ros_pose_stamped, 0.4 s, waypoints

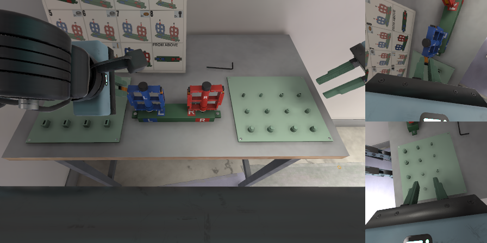R 493 -369 95, 0 62 -79, 100 1 0, 36. L 441 135 147, 55 -8 -83, -83 -1 -55, 11. Base. Head 0 60. Camera 190 0 441, 50 0 -87, 0 -100 0
right_pose: {position: {x: 0.4933, y: -0.3689, z: 0.0948}, orientation: {x: -0.666, y: -0.672, z: -0.230, w: 0.229}}
right_gripper: {position: 0.0359}
left_pose: {position: {x: 0.4415, y: 0.1351, z: 0.1474}, orientation: {x: -0.673, y: 0.680, z: -0.233, w: 0.176}}
left_gripper: {position: 0.0110}
base: {forward: 0.0000, left: 0.0000, turn_left: 0.000}
head: {pan: 0.001, tilt: 1.049}

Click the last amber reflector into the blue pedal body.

right_pose: {position: {x: 0.4935, y: -0.3690, z: 0.0947}, orientation: {x: -0.666, y: -0.672, z: -0.230, w: 0.229}}
left_pose: {position: {x: 0.4477, y: 0.1343, z: 0.1508}, orientation: {x: -0.685, y: 0.701, z: -0.159, w: 0.115}}
left_gripper: {position: 0.0000}
head: {pan: 0.003, tilt: 1.048}
